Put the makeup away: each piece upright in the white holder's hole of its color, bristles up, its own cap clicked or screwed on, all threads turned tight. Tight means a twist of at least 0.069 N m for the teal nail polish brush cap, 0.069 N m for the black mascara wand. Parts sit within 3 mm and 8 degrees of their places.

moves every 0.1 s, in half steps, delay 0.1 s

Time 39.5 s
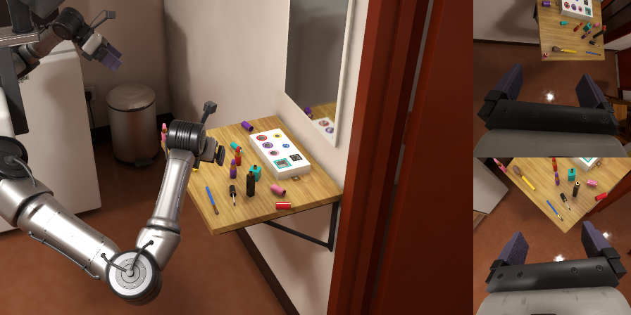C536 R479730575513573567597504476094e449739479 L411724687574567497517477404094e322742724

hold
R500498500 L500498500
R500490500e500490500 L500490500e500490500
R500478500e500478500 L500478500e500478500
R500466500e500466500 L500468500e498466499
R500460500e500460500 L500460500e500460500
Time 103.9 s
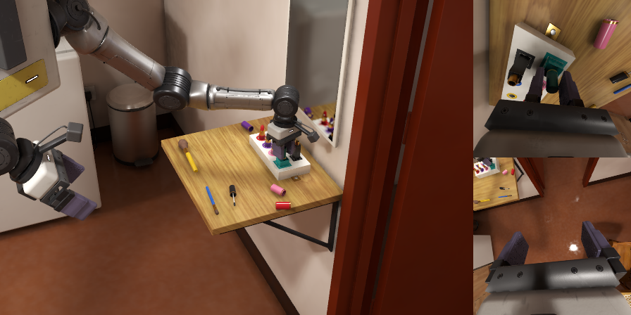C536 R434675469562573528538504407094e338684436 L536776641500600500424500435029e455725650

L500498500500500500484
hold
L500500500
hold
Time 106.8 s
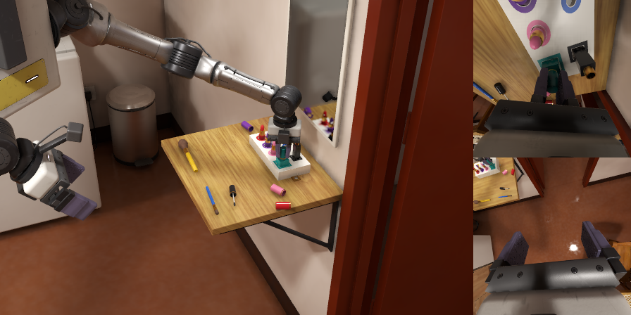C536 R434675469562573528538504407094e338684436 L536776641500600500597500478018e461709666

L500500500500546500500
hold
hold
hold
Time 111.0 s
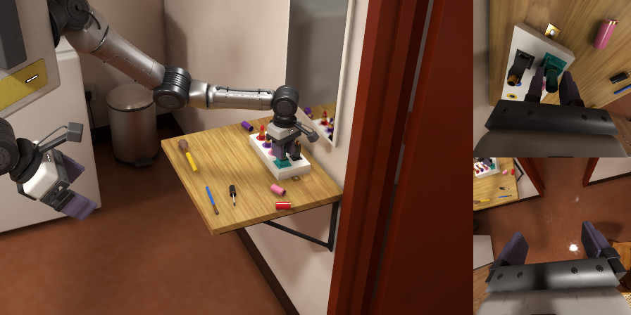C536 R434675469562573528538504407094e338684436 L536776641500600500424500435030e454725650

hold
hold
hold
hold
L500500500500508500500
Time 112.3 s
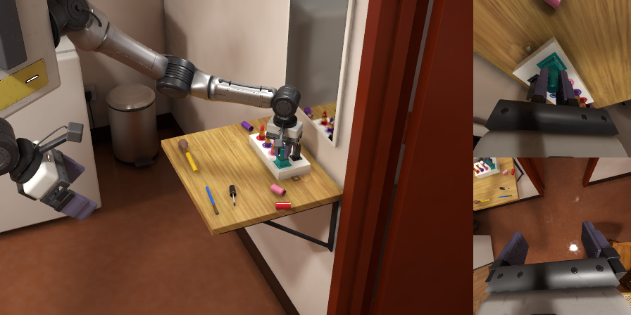C536 R434675469562573528538504407094e338684436 L536776641500600500413500549018e456720657

L500502500500612500500
L500502500500612500500
L500502500500614500500
L500502500500614500500
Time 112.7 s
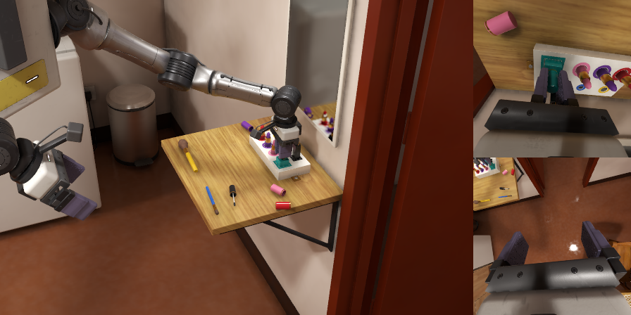C536 R434675469562573528538504407094e338684436 L536776641500600500476500597018e458717661

L500502500500612500500
L500502500500612500500
L500502500500614500500
L500502500498612499500
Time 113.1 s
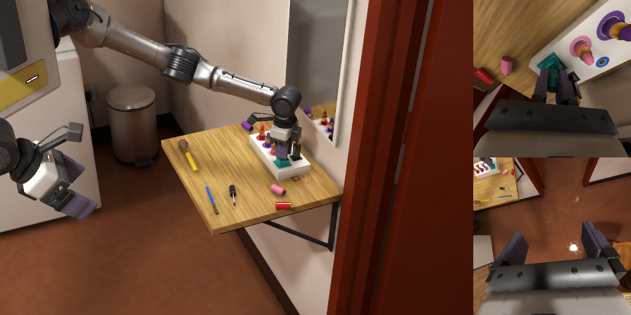C536 R434675469562573528538504407094e338684436 L536776641500600500554500584018e459714664

L500502500498612499500
L500502500500614500500
L500502500501614498500
L500502500500612500500
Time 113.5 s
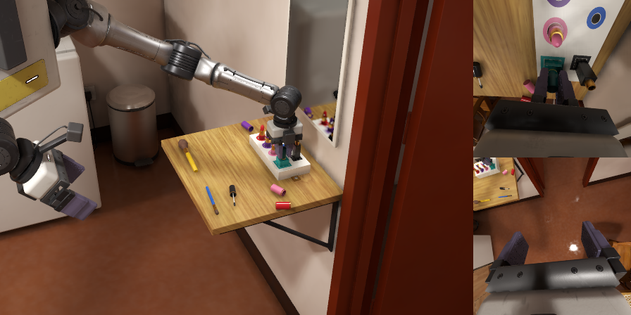C536 R434675469562573528538504407094e338684436 L536776641500600500596500529018e460711666

L500502500500600500500
L501500498500586500500
L500500500501562498500
L500500500500542500500
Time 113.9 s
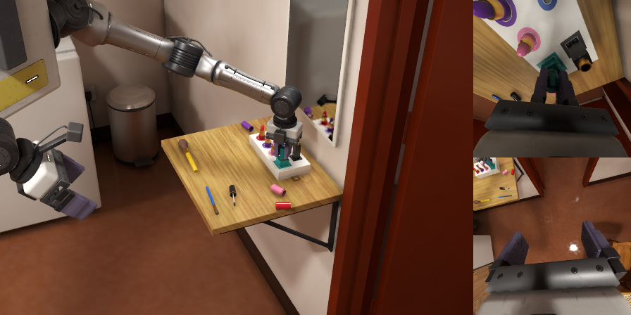C536 R434675469562573528538504407094e338684436 L536777641500600500589500454018e461709667

L502500501500524500500
L500500500500512500500
hold
hold
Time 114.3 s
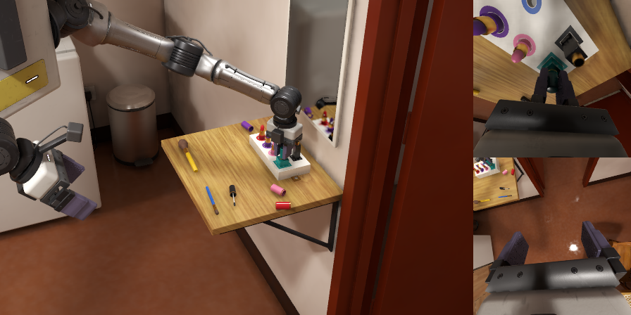C536 R434675469562573528538504407094e338684436 L536777641500600500581500442018e461708667

L500500500500502500513
hold
hold
hold
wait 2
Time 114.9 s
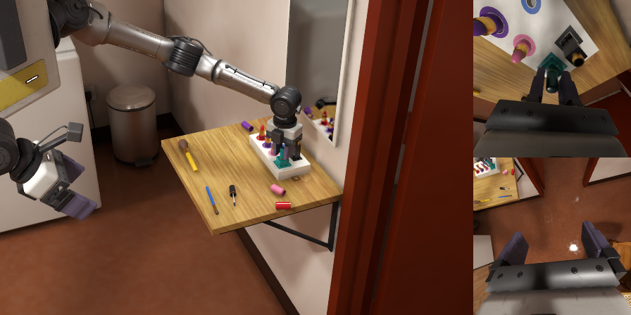C536 R434675469562573528538504407094e338684436 L536777641500600500581500441031e461708667

L500498500
L500484500
L498464499498498499500
L488434496492488498500
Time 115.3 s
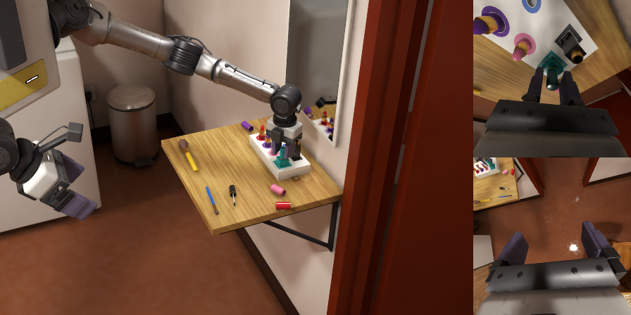C536 R434675469562573528538504407094e338684436 L535774641500600500581500441031e461708668

L471420491484478500500e479464564
L439442483474464502500
L410478472469456504500
L395514464467454507500
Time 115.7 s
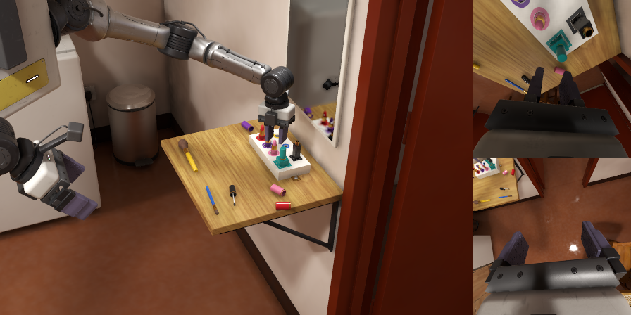C536 R434675469562573528538504408094e338684436 L527761638502599487591493458031e457702680

L396536460466454509500
L404554460465456511500
L411562459467460512500
L428564461473466513500
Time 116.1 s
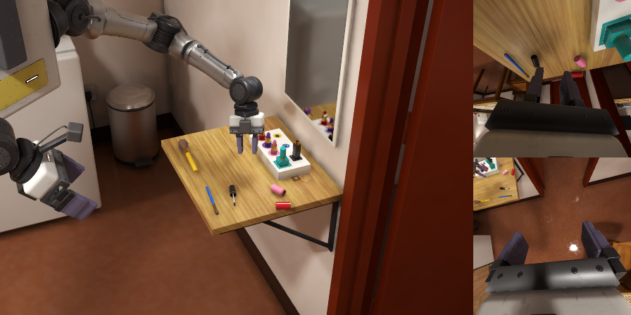C536 R434675469562573528538504407094e338684436 L507769630504593465599492491031e444702693

L449558464477472513500
L475544471485482508500
L491530479491490504500
L499516488
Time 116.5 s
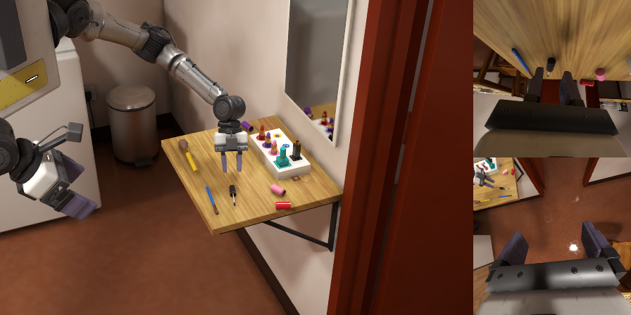C536 R434675469562573528538504407094e338684436 L497780623505588452600499509031e435710693

L501506494
L501502498
hold
hold
hold
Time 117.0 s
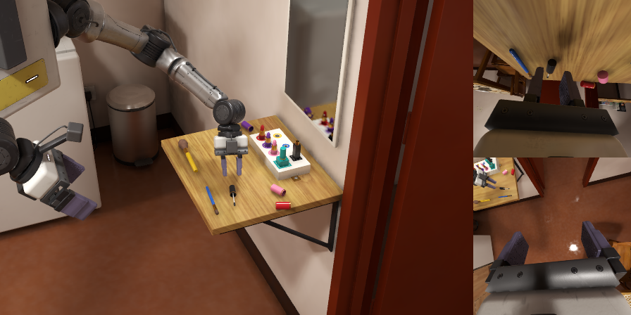C536 R434675469562573528538504407094e338684436 L497782622505587452600500510031e435712691

L499508493
L501518482
L503530470
L504536463
L503532470
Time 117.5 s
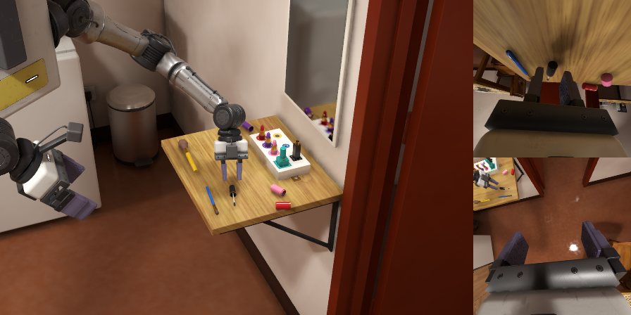C536 R434675469562573528538504407094e338684436 L498785619505587452600500510031e435716688

L501522480
hold
L499502497
L500500500
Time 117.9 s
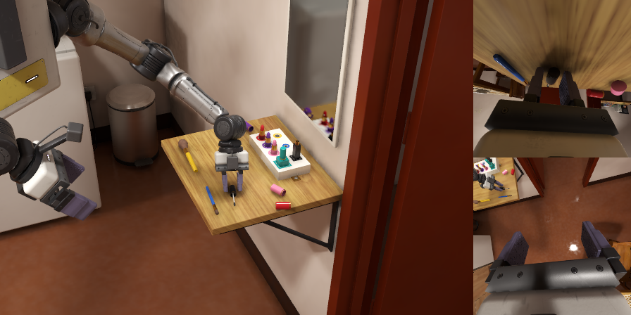C536 R434675469562573528538504407094e338684436 L498790614505587452600500509031e436720683

hold
L500500500500500500483
hold
hold
hold
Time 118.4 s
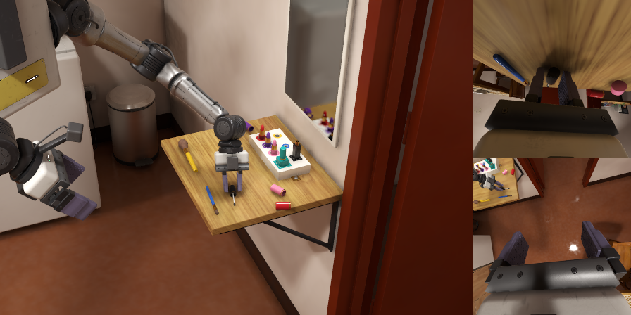C536 R434675469562573528538504407094e338684436 L498790614505587452600500510024e436720683

hold
hold
L500498500
L500484500
L502464501499496502500
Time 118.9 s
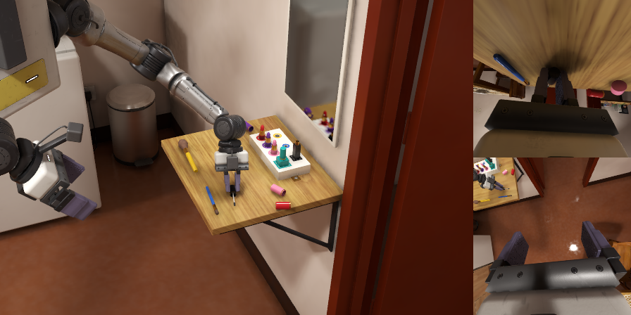C536 R434675469562573528538504407094e338684436 L498790614505587452600500510017e436720683

L508440506494472511500
L517422511489446521500
L525418518485428528500
L535424523482422533500
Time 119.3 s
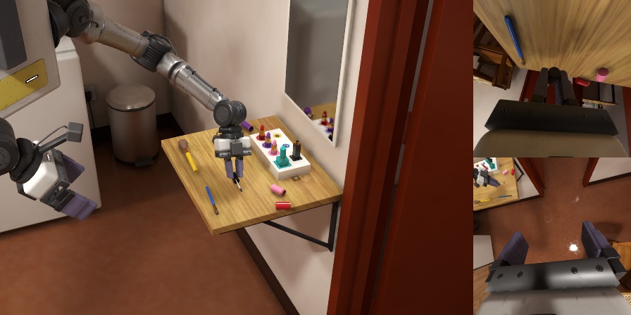C536 R434675469562573528538504407094e338684436 L500779615508586450596508529017e436715688

L541432529478420536500
L545436531476418537500
L546440533473418538500
L549444535470420539500
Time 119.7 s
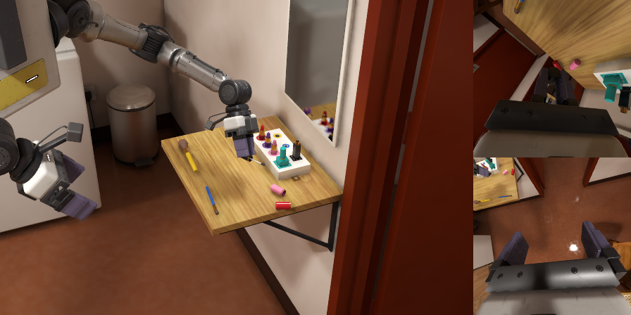C536 R434675469562573528538504407094e338684436 L509762622519581444553539575017e434711693

L551448536468422539500e493506501
L551452536466422543500
L551458536463424544500
L553460537461426543500
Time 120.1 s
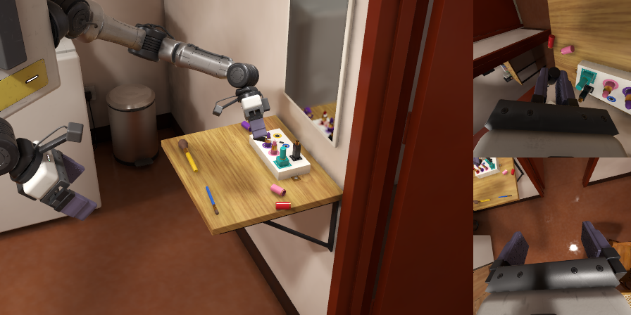C536 R434675469562573528538504407094e338684436 L519751629529574440492565576017e433711694

L552464539458428545500
L552466539455430546500
L553470537454432548500
L551476536451432549500
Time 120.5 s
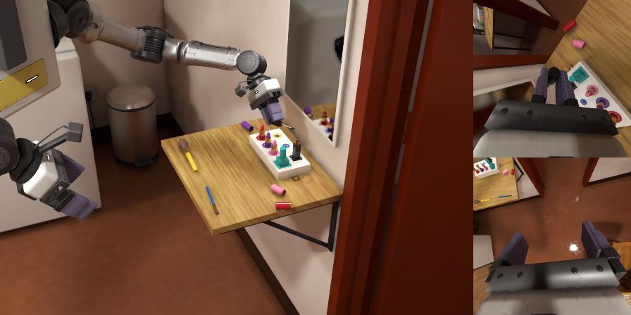C536 R434675469562573528538504407094e338684436 L529745636537567436445572542017e434712692

L549484535449434550500
L547492534446436550500
L544502533445440552500
L540512531443444551500
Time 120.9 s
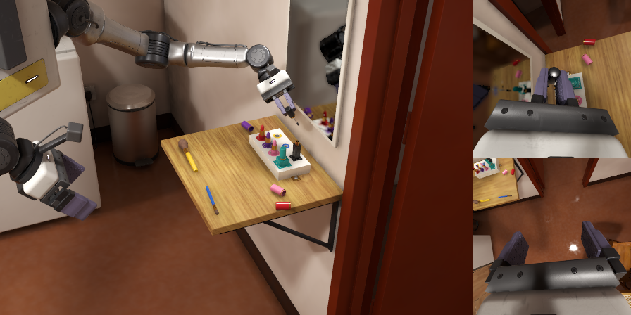C536 R434675469562573528538504407094e338684436 L539741644546557432415550484017e437714688

L529526522449452545500
L520536513458462536500
L509538505474476523500
L504530502487488511500
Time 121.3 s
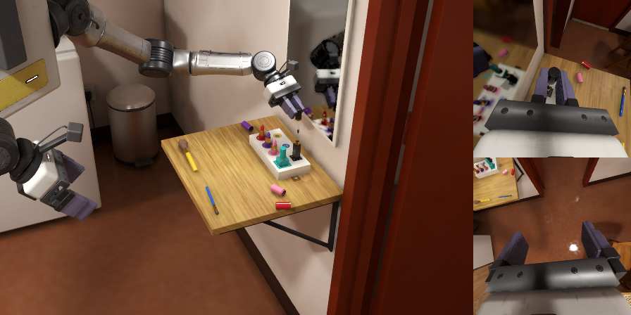C536 R434675469562573528538504407094e338684436 L546747649554547430419504441017e440718682

L502518501
L502508501
L500502500
hold
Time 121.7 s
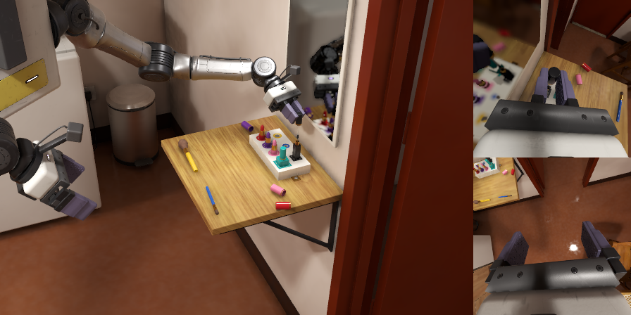C536 R434675469562573528538504407094e338684436 L546750649554547430421500439017e440720680

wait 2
L501504498
L501510498
L501518498
L500524500
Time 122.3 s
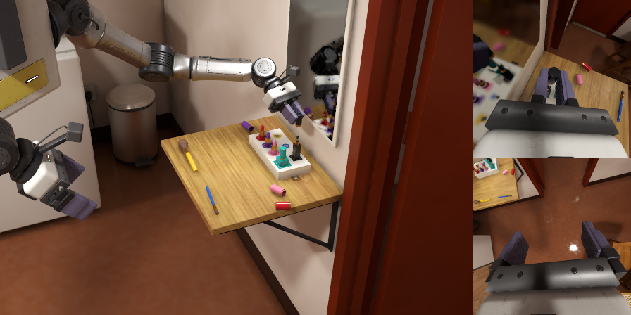C536 R434675469562573528538504407094e338684436 L546751649554547430421500439017e440720679

L500536500
L500546500
L500550500
L500546500
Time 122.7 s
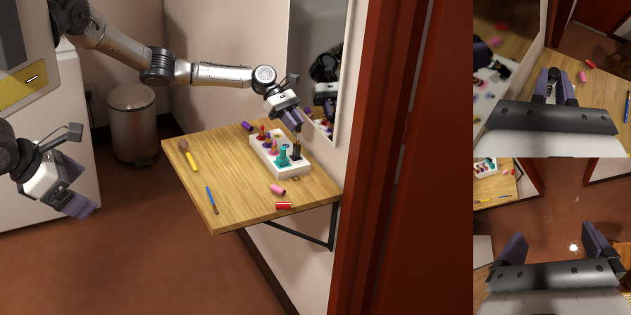C536 R434675469562573528538504407094e338684436 L546758649554547430421500439017e441723676

L500536500
L500524500501500503500
L500516500
L500508500
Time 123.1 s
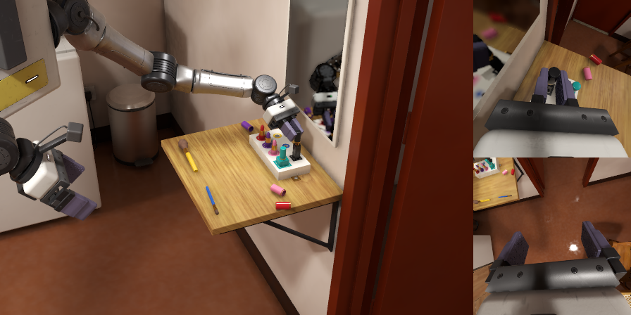C536 R434675469562573528538504407094e338684436 L546766649554547430421500439017e443724672

L500506500
hold
hold
hold
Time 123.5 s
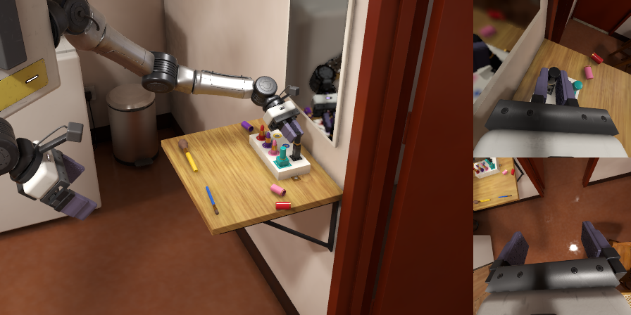C536 R434675469562573528538504407094e338684436 L546767649554547430421500439017e443724671

L500502500500500500512
hold
hold
hold
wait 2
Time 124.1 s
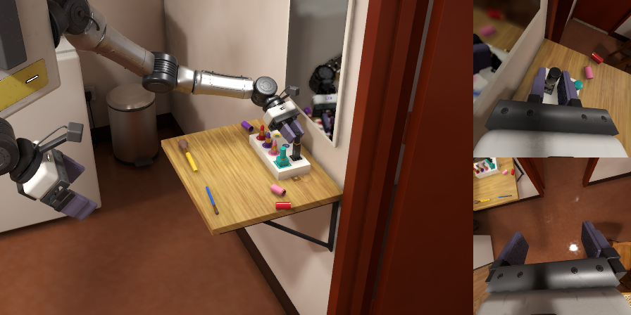C536 R434675469562573528538504407094e338684436 L546767649554547430421499439029e443724671

hold
hold
L498492499
L498478499
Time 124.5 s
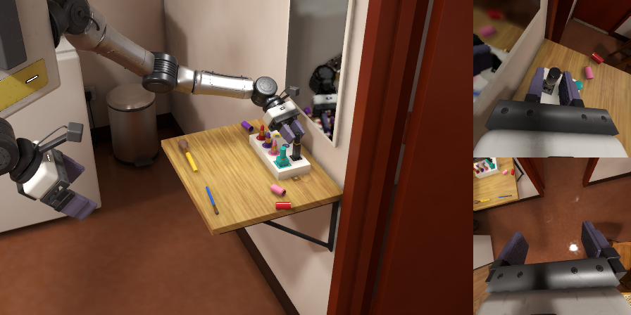C536 R434675469562573528538504407094e338684436 L547767649554547430421500439029e443724671

L501458503508500502500e493480535
L501440503519502508500
L502440501533506515500
L502458496545510522500
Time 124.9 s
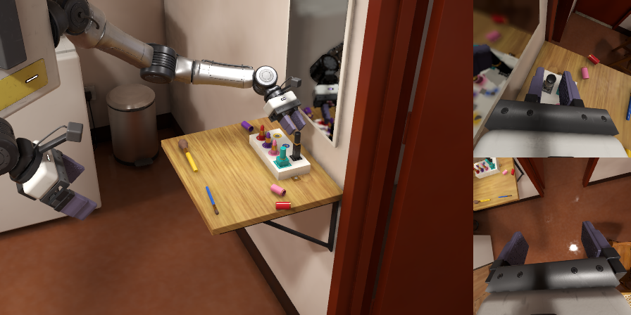C536 R434675469562573528538504407094e338684436 L546758649551555434420502440029e442720678

L503478495552512526500
L502492496555514529500
L501502498555514532500
L502510501554514531500
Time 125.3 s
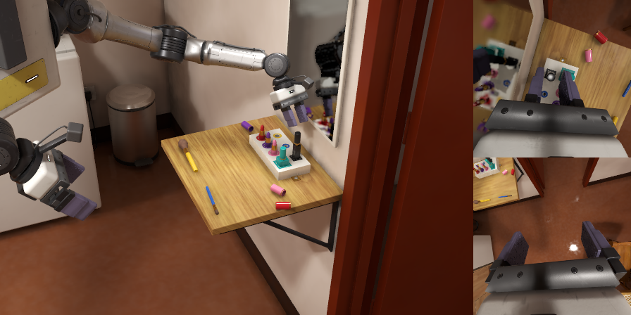C536 R434675469562573528538504407094e338684436 L547754648533584457414507449029e450707683

L500520500551516532500
L500530500550516534500
L500540500543514530500
L498548499530510521500
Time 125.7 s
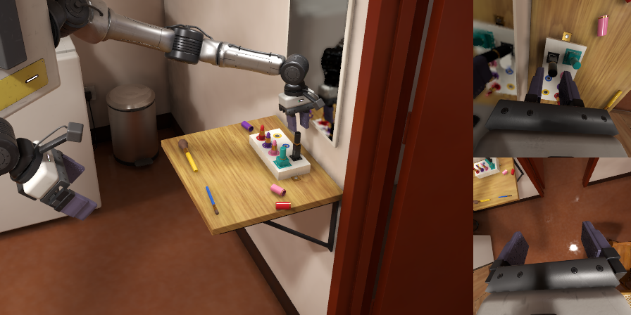C536 R434675469562573528538504407094e338684436 L547759649508599489408503461029e462702672

L496548500516506513500
L497538501
L500522500502502501500
L502512501
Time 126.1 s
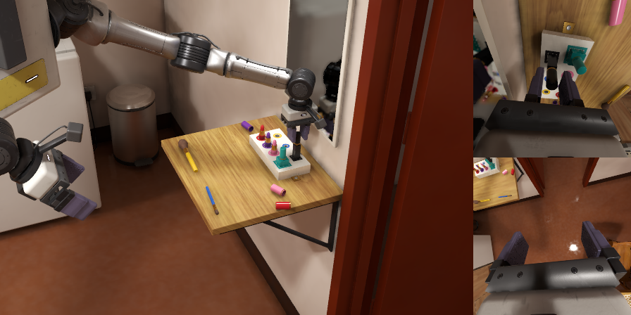C536 R434675469562573528538504407094e338684436 L546767649499600499407499464029e468703661

L500506500
hold
hold
hold
L500500500500500500484
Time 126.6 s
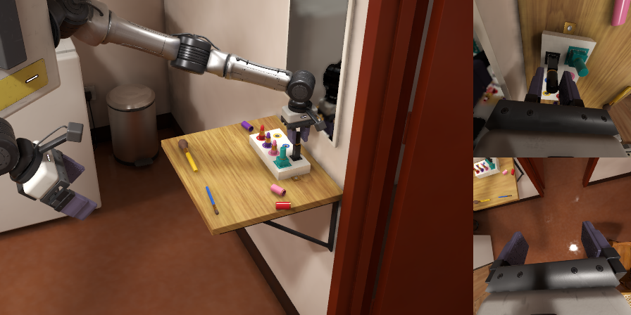C536 R434675469562573528538504407094e338684436 L547768649500600500406500465029e468704660

hold
hold
hold
hold
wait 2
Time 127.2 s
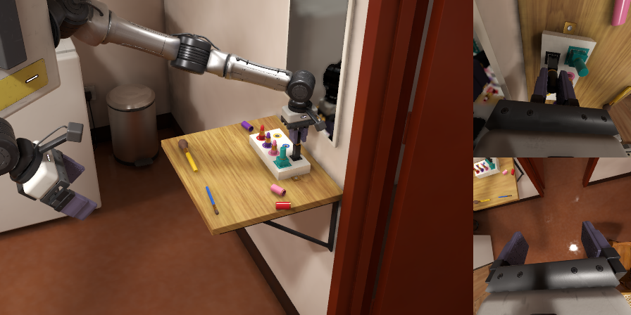C536 R434675469562573528538504407094e338684436 L547768649500600500406500465018e468704660

hold
L500500500500524500494
L500500500500568500500
L500500500500602500500
L501500498500616500500
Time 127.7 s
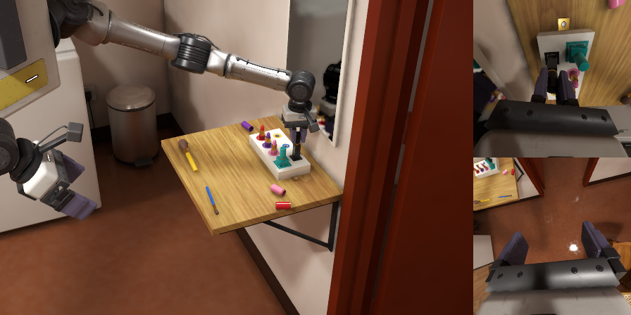C536 R434675469562573528538504407094e338684436 L547768649500600500401500486018e468703660

L501500498500618500500
L500500500498616499500
L500500500498616499500
L501500498500618500500
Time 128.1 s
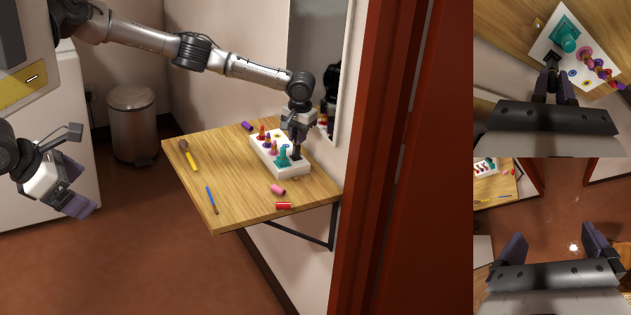C536 R434675469562573528538504407094e338684436 L546768649500600500430500571018e468702661

L501500498500618500500e507488504
L503500499500616500500
L501500498498616499500
L501500498500616500500
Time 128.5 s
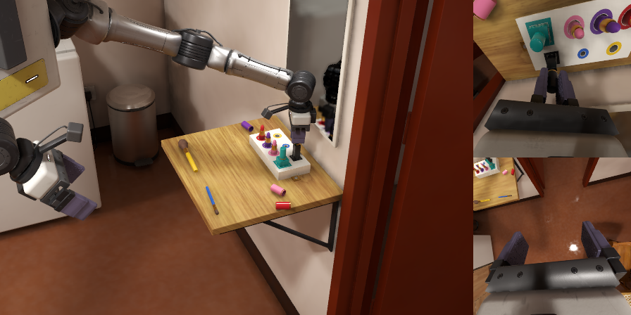C536 R434675469562573528538504407094e338684436 L547768649500600500506500600018e469700662

L501500498500618500500
L501500498498616499500
L501500498498616499500
L501500498498616499500
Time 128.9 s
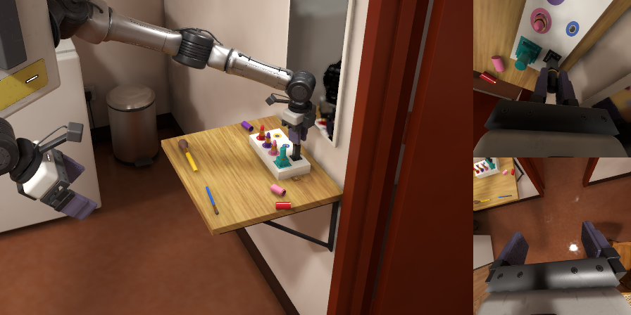C536 R434675469562573528538504407094e338684436 L547768649500600500578500562018e469700662

L501500498500592500500
L501500498498548499500
hold
hold
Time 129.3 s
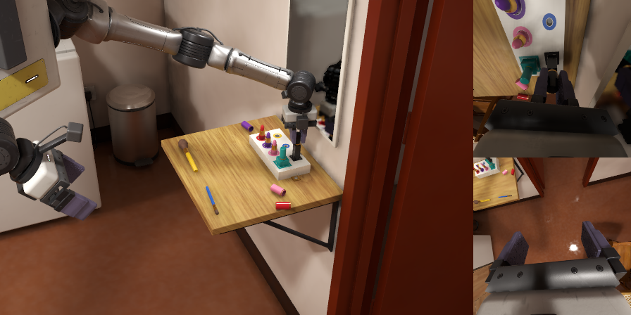C536 R434675469562573528538504407094e338684436 L547768649500600500599500514018e470699662

hold
L501500498500500500512
hold
hold
hold
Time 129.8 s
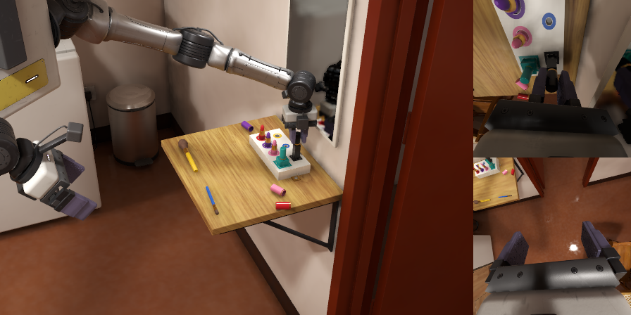C536 R434675469562573528538504407094e338684436 L547768648500600500599500514027e470699662

hold
hold
L500500500500474500500
L500500500500430500500
